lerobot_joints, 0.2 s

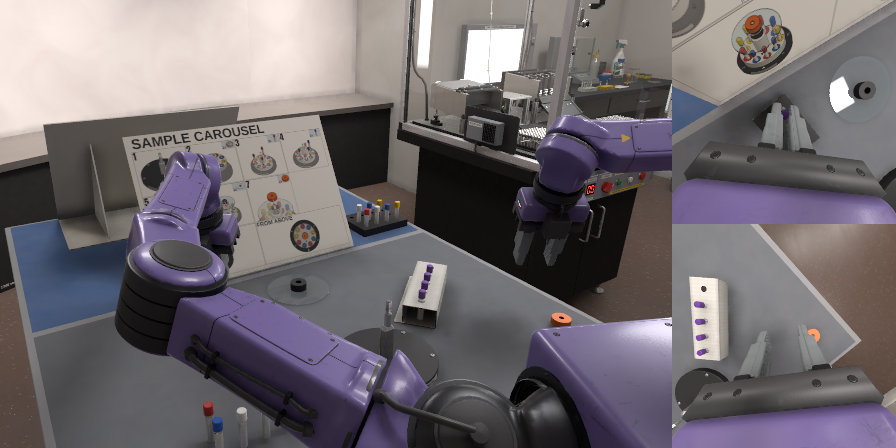R joints 130 25 71 102 77 96 53, 500 -52 123, 33 -7 -94, -18 -98 0, 39. L joints 121 58 56 66 88 83 -38, 633 466 58, 33 -10 -94, -29 -96 0, 11. Torso joints 576. Base. Camera -242 398 511, 91 -15 -39, -16 -99 1
{"right_j1.pos": 130.4, "right_j2.pos": 24.5, "right_j3.pos": 70.6, "right_j4.pos": 101.8, "right_j5.pos": 76.6, "right_j6.pos": 96.0, "right_j7.pos": 53.1, "right_grip.pos": 41, "left_j1.pos": 120.5, "left_j2.pos": 57.9, "left_j3.pos": 56.2, "left_j4.pos": 66.1, "left_j5.pos": 88.0, "left_j6.pos": 83.2, "left_j7.pos": -38.3, "left_grip.pos": 11, "t1.pos": 575.9, "forward.pos": 0.0, "left.pos": 0.0, "turn_left.pos": 0.0}

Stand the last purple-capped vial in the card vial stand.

{"right_j1.pos": 130.4, "right_j2.pos": 24.6, "right_j3.pos": 70.6, "right_j4.pos": 101.8, "right_j5.pos": 76.6, "right_j6.pos": 96.0, "right_j7.pos": 53.1, "right_grip.pos": 41, "left_j1.pos": 121.5, "left_j2.pos": 57.5, "left_j3.pos": 56.1, "left_j4.pos": 65.6, "left_j5.pos": 87.8, "left_j6.pos": 84.6, "left_j7.pos": -38.9, "left_grip.pos": 8, "t1.pos": 575.9, "forward.pos": 0.0, "left.pos": 0.0, "turn_left.pos": 0.0}
